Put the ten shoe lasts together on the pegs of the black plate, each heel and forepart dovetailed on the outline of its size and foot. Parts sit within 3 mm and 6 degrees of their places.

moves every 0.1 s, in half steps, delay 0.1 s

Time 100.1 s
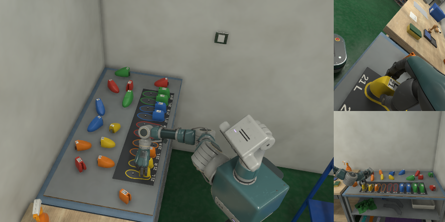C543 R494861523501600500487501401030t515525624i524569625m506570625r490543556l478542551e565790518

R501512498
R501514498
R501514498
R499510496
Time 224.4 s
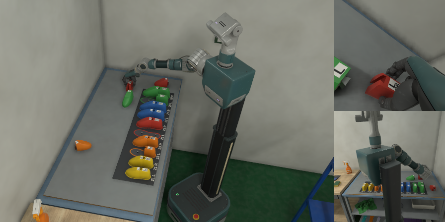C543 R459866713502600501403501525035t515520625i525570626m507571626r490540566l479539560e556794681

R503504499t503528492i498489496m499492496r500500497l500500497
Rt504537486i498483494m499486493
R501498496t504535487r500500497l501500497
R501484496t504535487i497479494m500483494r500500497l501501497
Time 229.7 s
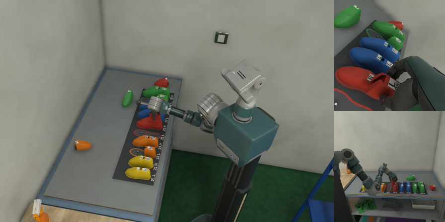C543 R505845612502600502519498598032t515523624i524570626m507570625r490542556l478541551e580812566

B512520500
B507512500
hold
hold
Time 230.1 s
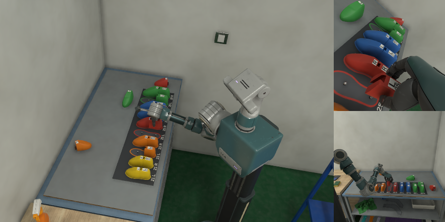C543 R506845601502600502519498598032t515523624i524570626m507570625r490542556l478541551e580812554

R502502501 B500500500
R501516496
R502534490502500501500
R501542492
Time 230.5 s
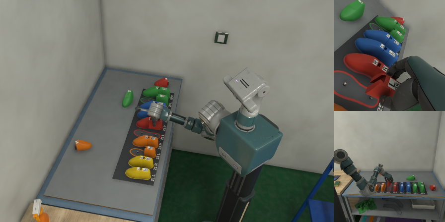C543 R506847601502600501519498598032t515523624i524570626m507570625r490542556l478541551e581812554

R499544497
R500546500
R501544498
R501532498e498502499
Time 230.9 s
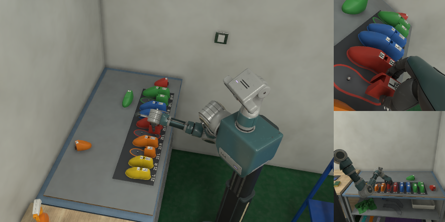C543 R506857601502600502519498598032t515523624i524570626m507570625r490542556l478541551e581814550

R501518498
R501512498
R501516498
R500512500
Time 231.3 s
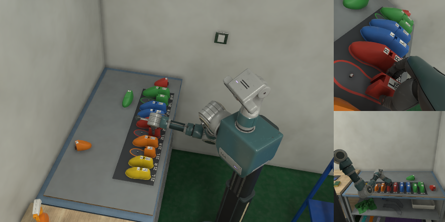C543 R506862600502600502519498598032t515523624i524570626m507570625r490542556l478541551e581814550

R501506498
hold
hold
Rt502519495i499489497m499491497
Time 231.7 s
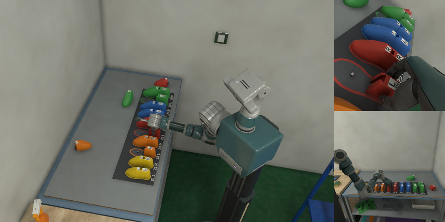C543 R506864601502600502519497598033t515522624i524570626m506570625r490542556l478541551e581815549

R501502498t500501500i500500501m500499500
R501500498t500499500i500501500m500501500
R501494498t500499500i500502500m501502500
R503472497t500499500i500502500m500502500
R499444496t500498500i500503500m500503500
R482430479501496503500t500494500i500506500m500506500r500500503l500500502
